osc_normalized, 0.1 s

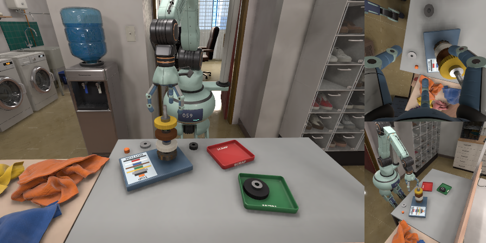R 395 -108 205, 1 0 -100, 98 -18 1, 104, tips 0 -60 147, 52 30 147, -52 30 147. Base. Camera 1043 -61 480, -89 1 -46, 1 100 0

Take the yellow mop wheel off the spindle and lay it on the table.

[0.117, -0.007, 0.101, 0.003, -0.004, -0.017, -0.47, 0.000, 0.000, 0.000, 0.000, 0.000, 0.000, 0.000, 0.000, 0.000, 0.000, 0.000, 0.000]
